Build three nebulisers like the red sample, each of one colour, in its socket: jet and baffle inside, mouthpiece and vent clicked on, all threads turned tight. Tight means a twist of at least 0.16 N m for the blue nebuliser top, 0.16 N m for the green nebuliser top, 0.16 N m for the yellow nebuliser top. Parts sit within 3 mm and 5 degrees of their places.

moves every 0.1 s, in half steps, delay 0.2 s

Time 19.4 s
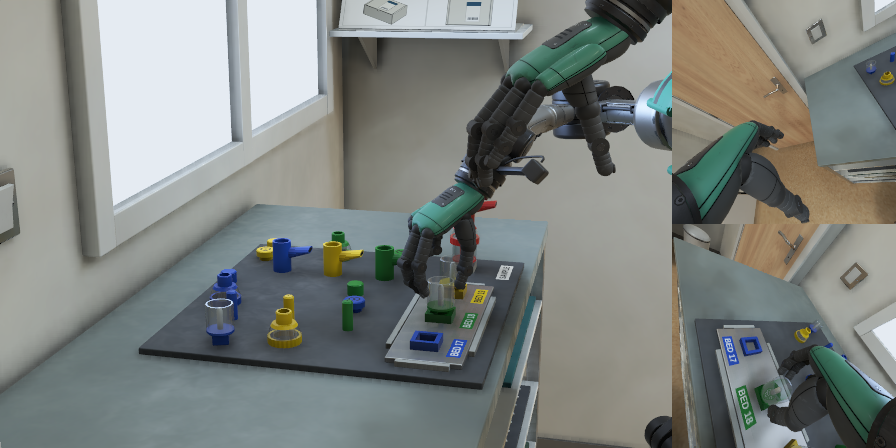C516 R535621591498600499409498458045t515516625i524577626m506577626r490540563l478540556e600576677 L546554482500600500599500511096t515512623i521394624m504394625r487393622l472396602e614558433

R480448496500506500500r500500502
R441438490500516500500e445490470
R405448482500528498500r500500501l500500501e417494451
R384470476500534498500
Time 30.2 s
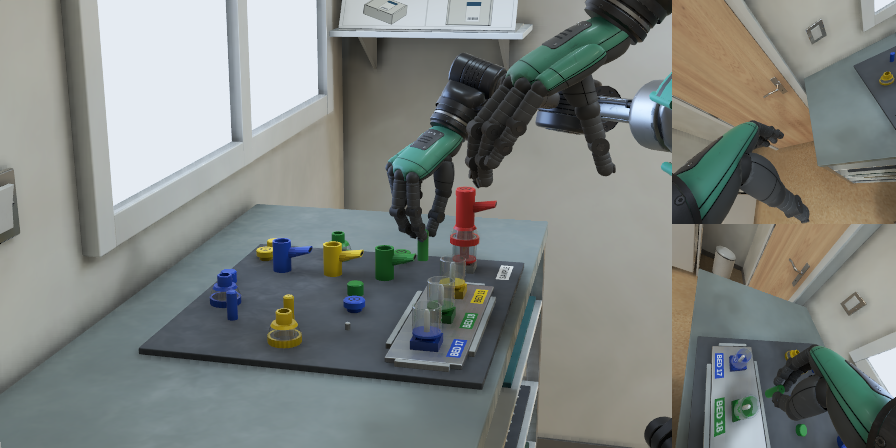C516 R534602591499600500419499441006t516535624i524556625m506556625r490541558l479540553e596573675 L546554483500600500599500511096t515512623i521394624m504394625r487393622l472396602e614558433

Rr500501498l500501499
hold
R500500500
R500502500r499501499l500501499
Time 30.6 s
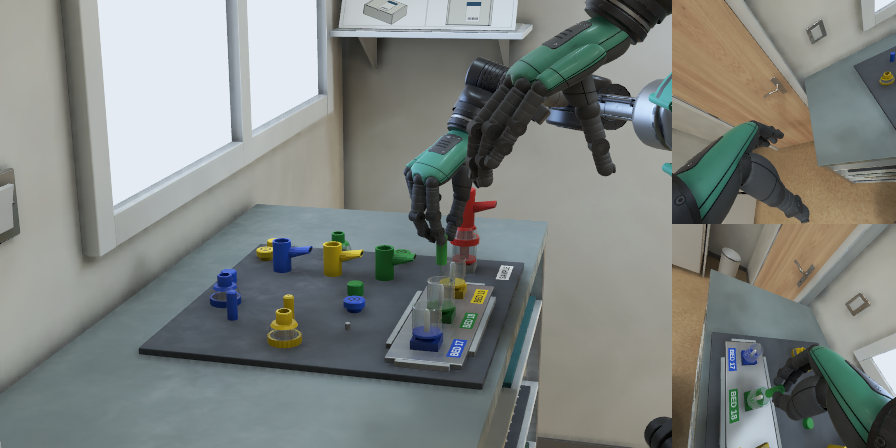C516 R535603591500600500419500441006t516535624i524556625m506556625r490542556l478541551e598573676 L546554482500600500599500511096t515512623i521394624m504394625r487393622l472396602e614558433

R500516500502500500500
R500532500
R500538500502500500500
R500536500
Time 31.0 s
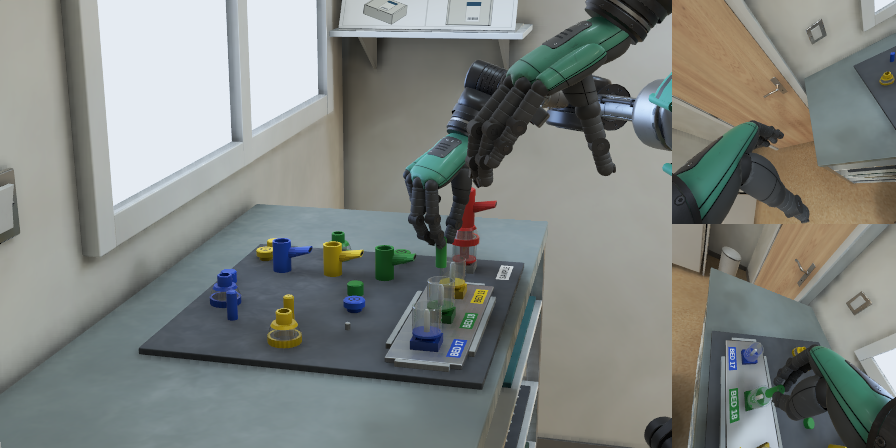C516 R535606591500600501419500441006t516535624i524556625m506556625r490543556l478542551e599574676 L546554482500600500599500511096t515512623i521394624m504394625r487393622l472396602e614558433

R500532500
R502530500
R502528500
R500526500
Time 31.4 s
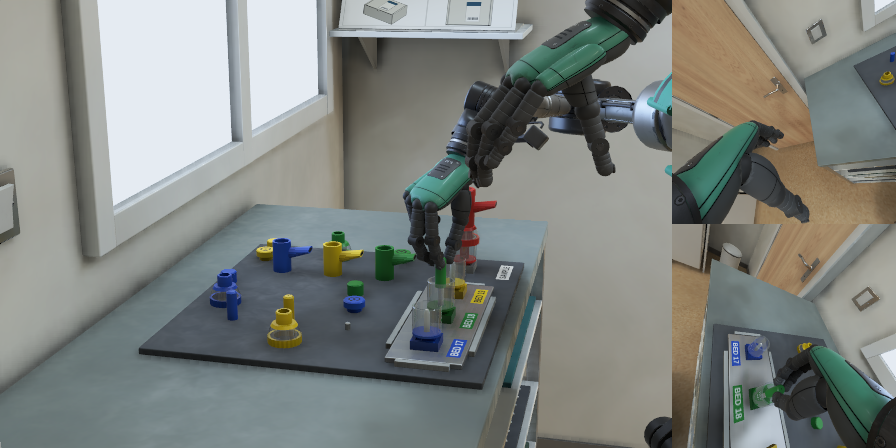C516 R535613591500600501419501441006t516535624i524556625m506556625r490543556l478542551e599575677 L546554482500600500599500511096t515512623i521394624m504394625r487393622l472396602e614558433

R500516500
hold
hold
R500498500t499508497i499496498m500496498
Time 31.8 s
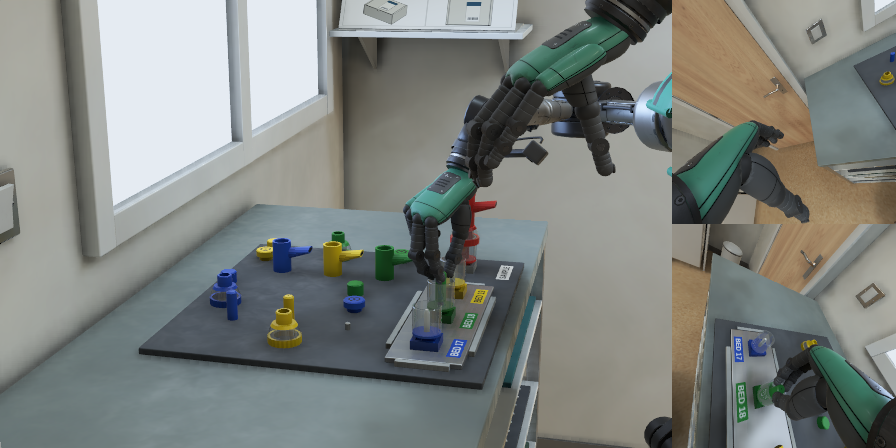C516 R536616591500600501419501441006t516535624i524556625m506556625r490543556l478542551e600576677 L546554482500600500599500511096t515512623i521394624m504394625r487393622l472396602e614558433

R500496500t500503499i500499499m500499499
Rt500499500i500501500m500501500
Rt500499500i500501500m500501500
Rt500498500i500502500m500502500
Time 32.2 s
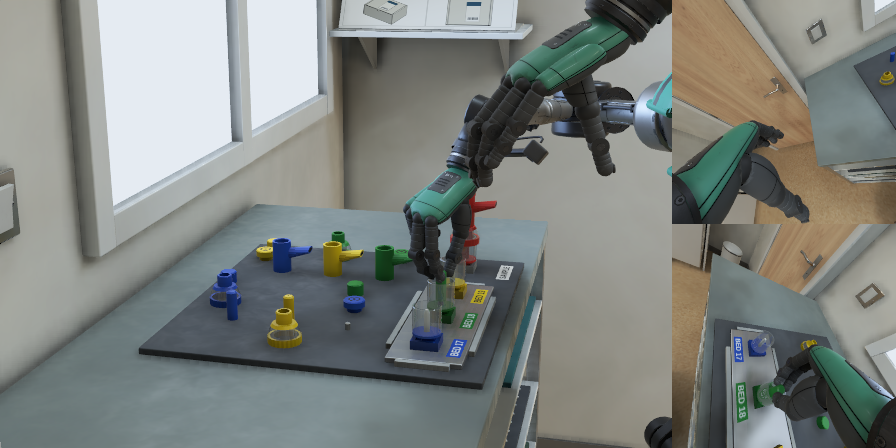C516 R535616591500600501419501441009t516533624i524557625m506557626r490543556l478542551e600576677 L546554482500600500599500511096t515512623i521394624m504394625r487393622l472396602e614558433

Rt500498500i500503500m500502500
Rt500495500i500507500m500507500r500499502l500499501
Rm500507500r501497503
Rt500497500r500498506l501498505
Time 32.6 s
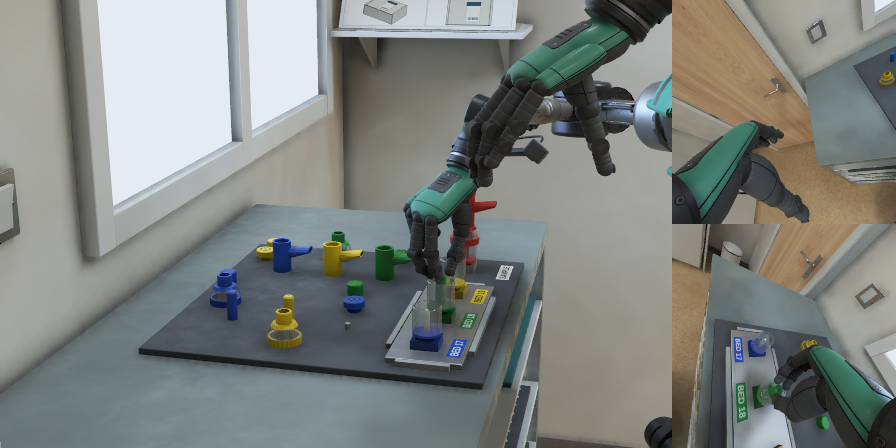C516 R535616591500600501419501441015t516531624i524561625m506560626r490542556l478542551e600576677 L546554482500600500599500511096t515512623i521394624m504394625r487393622l472396602e614558433

Rr500499504l501499503
Ri499501500r500500503l501499506
Rr500500502
R500492500t500498500i500503500m501502500r500500502l500499504
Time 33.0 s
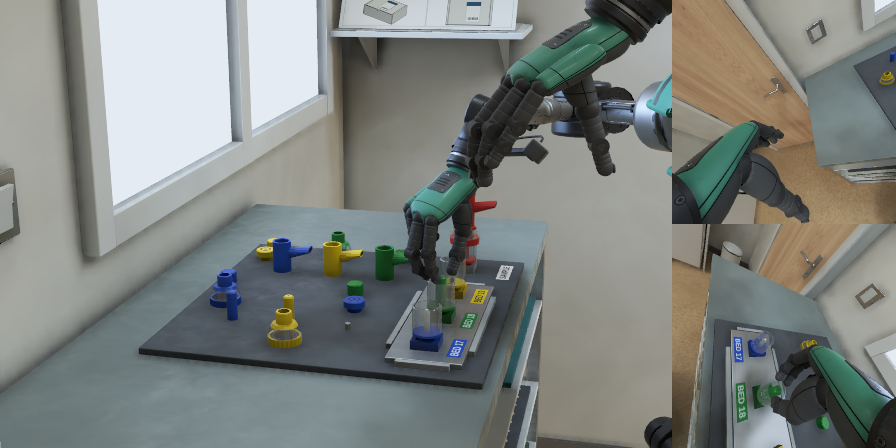C516 R535616591500600501419501441022t515528624i524565625m506566626r490540562l479540557e600576677 L546554482500600500599500511096t515512623i521394624m504394625r487393622l472396602e614558433

R500480500r500500502l500500502
R470472501500504500500r500500502
R419472503500514500500r500500502e451500473
R379480505500522500500r500500502e430504458
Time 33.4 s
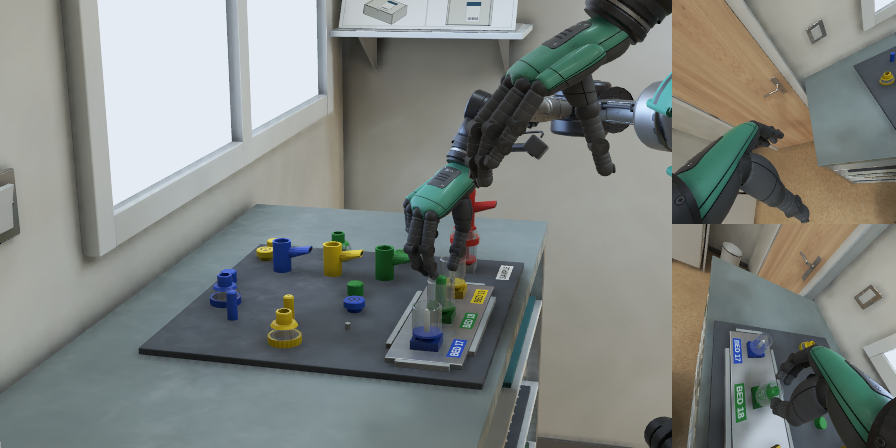C516 R534613591500600501419501441026t515526624i524568625m507567626r490540564l478539559e599576676 L546554483500600500599500511096t515512623i521394624m504394625r487393622l472396602e614558433

R369490504500526500500
R375502505500524500500
R379506505500524502500
R385520506500522502500
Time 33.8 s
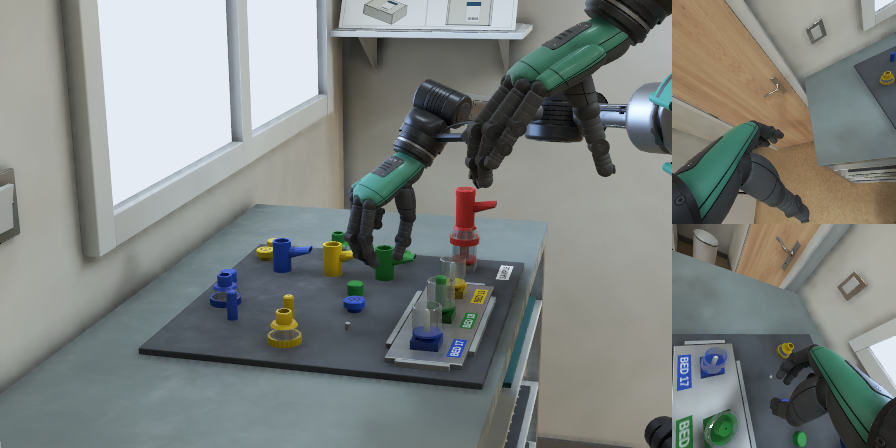C516 R510610591501600501411501455027t515526624i524568625m507568626r490540566l478539559e585577667 L546555482500600500599500511096t515512623i521394624m504394625r487393622l472396602e614558433

R391536506500522502500
R409544506500518502500
R433540505500512502500
R462528502500508502500
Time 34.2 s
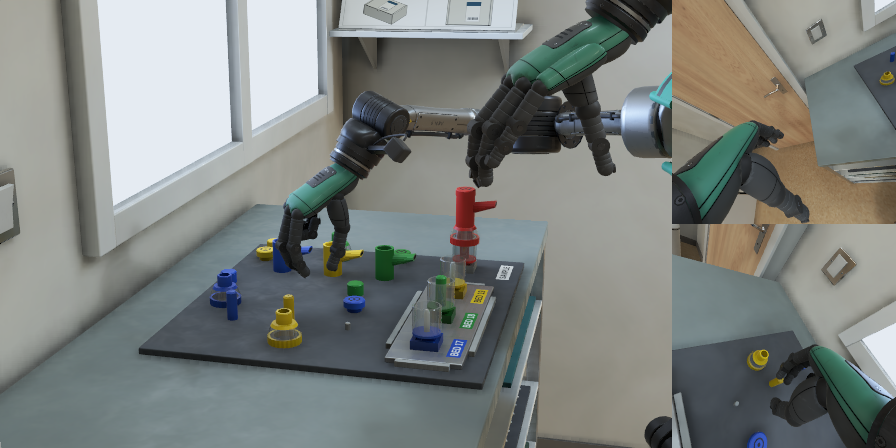C516 R486617592501600500405501469027t515526624i524568625m507568626r490540566l478539559e574580656 L546554482500600500599500511096t515512623i521394624m504394625r487393622l472396602e614558433

R484514502
hold
hold
hold
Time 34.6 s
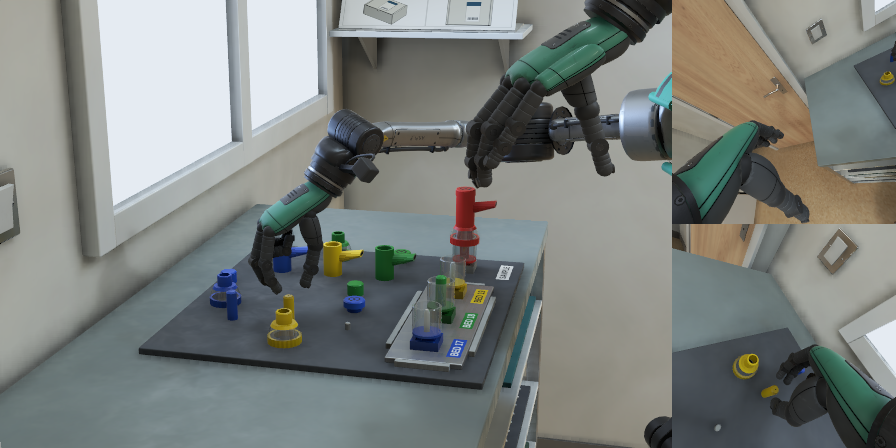C516 R483620593501600500404501471027t515526624i524568625m507568626r490540566l478539559e572581652 L546554482500600500599500511096t515512623i521394624m504394625r487393622l472396602e614558433

R500510498500500502500
R498518498t500502500i500498500m500496500
R500524498t500505500i500496500m500494500
R500522500i500496500
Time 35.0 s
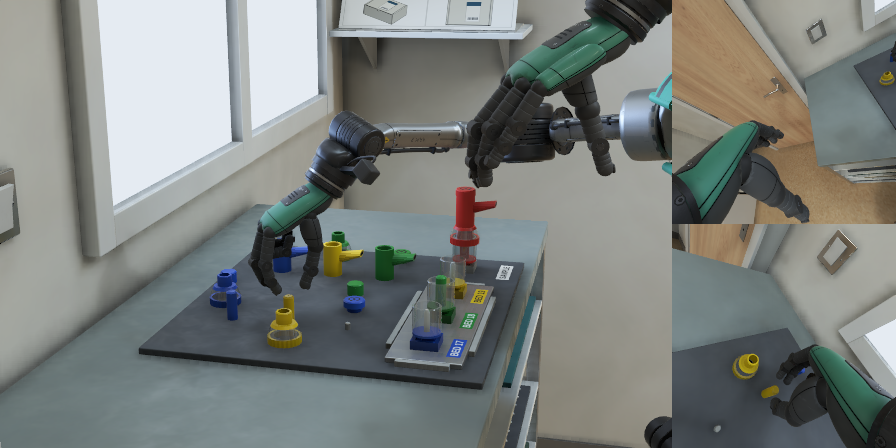C516 R483622592500600500404500471026t515526624i524568625m507567626r490540566l478539559e572582653 L546554482500600500599500511096t515512623i521394624m504394625r487393622l472396602e614558433

R500514500t500504500i500495500m500494499
Rt500504500i500495500m500494499
Rt499504500i500495500m500494500
Rt499504500i500495500m500495500
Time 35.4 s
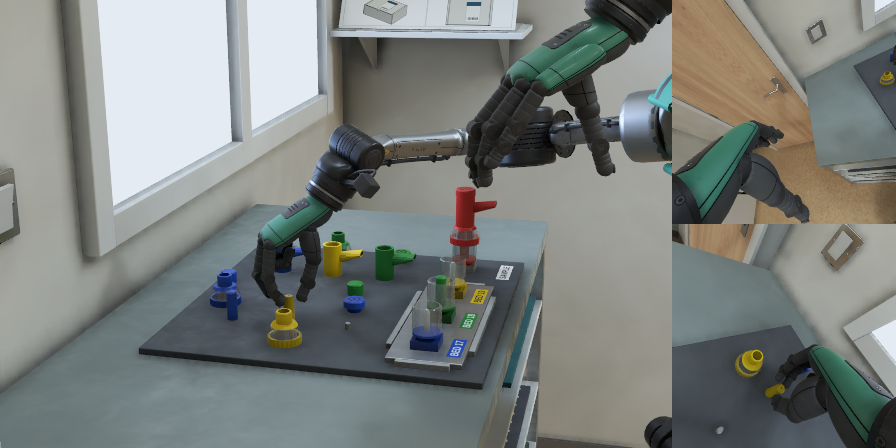C516 R483625592500600500404500471012t516532624i524561625m507558625r490540566l478539559e573583653 L546554482500600500599500511096t515512623i521394624m504394625r487393622l472396602e614558433

Rt500499500i500495500m499500500
R502500500t500499500i500495500
Rt500503499i499499499m500498499
R500488500t501509498i499499499m500495499r500500499l501500499
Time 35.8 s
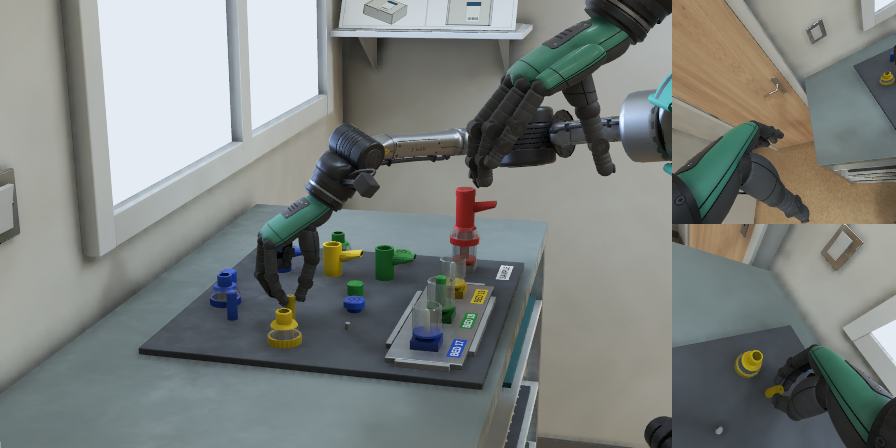C516 R483624592500600500404500471010t515532625i524557626m506557625r490540566l478539559e573583653 L546554482500600500599500511096t515512623i521394624m504394625r487393622l472396602e614558433

R500466500t501510498r500500497l501500497
R519440506500498500500i499497499
R552422520t500508498i499496499m500495498r500500497
R581414531500496500500r500500497l500500498
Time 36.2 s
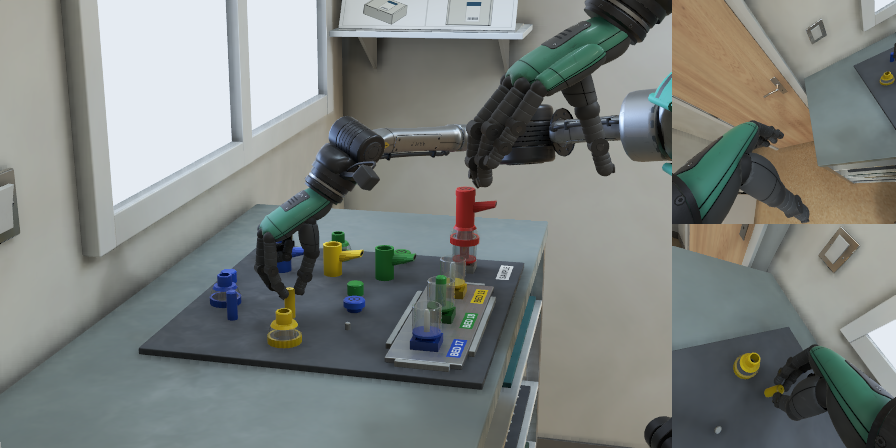C516 R484619593500600500404500471007t515535624i524558625m506556626r490540564l479540557e573581653 L546554482500600500599500511096t515512623i521394624m504394625r487393622l472396602e614558433

R597416536500496500500t500509497i499495498m500494497l500500498
R606432540500494500500t500510497r500500497l500500498
R612454542500494498500t501512496i499495498m499493496r500500497l500501498
R620476545500494498500l500501498
